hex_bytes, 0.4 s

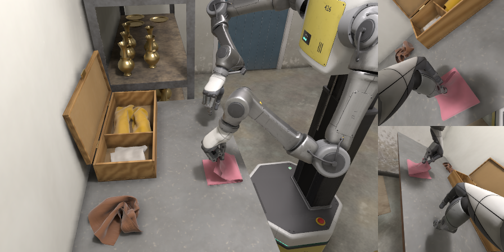R 103 660 965, -3 100 -7, -57 -7 -82, 21, tips 14 25 134, 16 77 135, 7 47 80, -11 43 72. L 103 673 684, 30 95 4, 94 -31 12, 0, tips 17 -43 135, 18 -59 137, 7 -49 68, -12 -47 60. Base. Camera 742, 0 61 79, 100 0 0

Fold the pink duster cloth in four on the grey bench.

800800800800800800CBE8008008008008008008008008008008008007F969A8627A67F37FCFFF800800800800800800800800800800800800800800800
